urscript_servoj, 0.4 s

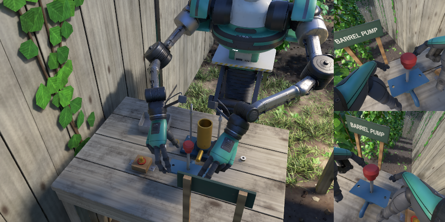R joints 59 28 -47 68 55 -54 31, 674 -125 116, -1 40 -92, 100 2 0, 96, tips 15 -13 123, 23 104 125, 6 107 125, -10 41 65, -22 40 59. L joints 76 19 -79 63 -124 45 -120, 672 -8 116, 1 -41 -91, -100 -2 0, 96, tips 15 12 123, 23 -106 124, 6 -107 125, -10 -40 66, -22 -39 59. Torso joints 271. Base. Camera 1278 115 833, -72 -30 -62, -36 93 -3
servoj([1.0248, 0.4842, -0.8116, 1.1867, 0.9567, -0.9456, 0.5367]) # right
rq_move(0) # right
set_thumb([0.015, -0.013, 0.123]) # right
set_index([0.023, 0.104, 0.125]) # right
set_middle([0.006, 0.107, 0.125]) # right
set_ring([-0.010, 0.041, 0.065]) # right
set_little([-0.022, 0.040, 0.059]) # right
servoj([1.3305, 0.3285, -1.3820, 1.1053, -2.1613, 0.7782, -2.1028]) # left
rq_move(0) # left
set_thumb([0.015, 0.012, 0.123]) # left
set_index([0.023, -0.106, 0.124]) # left
set_middle([0.006, -0.107, 0.125]) # left
set_ring([-0.010, -0.040, 0.066]) # left
set_little([-0.022, -0.039, 0.059]) # left
set_torso([0.271])
set_base([0.000, 0.000, 0.0000])

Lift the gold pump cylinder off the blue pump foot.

servoj([1.0481, 0.6017, -0.7763, 1.2326, 1.0603, -1.0031, 0.4613]) # right
rq_move(59) # right
set_thumb([0.015, 0.005, 0.124]) # right
set_index([0.023, 0.092, 0.125]) # right
set_middle([0.006, 0.090, 0.125]) # right
set_ring([-0.010, 0.041, 0.066]) # right
set_little([-0.021, 0.040, 0.058]) # right
servoj([1.4144, 0.3503, -1.3524, 1.1714, -2.1147, 0.8846, -2.0966]) # left
rq_move(56) # left
set_thumb([0.015, -0.001, 0.124]) # left
set_index([0.023, -0.090, 0.126]) # left
set_middle([0.006, -0.090, 0.125]) # left
set_little([-0.021, -0.039, 0.060]) # left
set_torso([0.272])
